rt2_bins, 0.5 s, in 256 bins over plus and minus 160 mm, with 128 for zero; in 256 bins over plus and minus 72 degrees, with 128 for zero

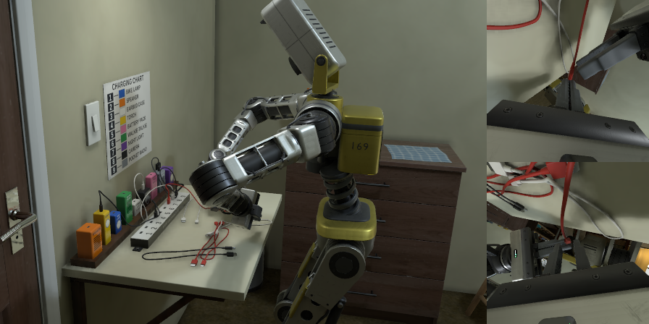R 256 -16 68, -64 53 -56, -22 -82 -53, 23. L 221 11 55, -23 -79 -56, -15 -54 83, 1. Base. Camera -22 1434 672, 19 -94 -29, -98 -21 3

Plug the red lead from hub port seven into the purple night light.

0 124 132 124 127 129 129 209 128 128 128 128 128 128 255 128 128 128
